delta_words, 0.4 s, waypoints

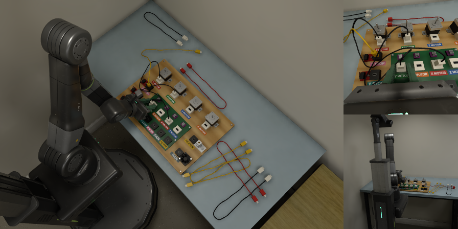R -180 1190 525, 50 74 44, 66 0 -75, 30. Base. Camera 1237, -7 93 37, 100 7 0

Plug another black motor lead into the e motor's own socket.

R left 6 up 39 away 10 tipnear 4 ccw 11 B500500500
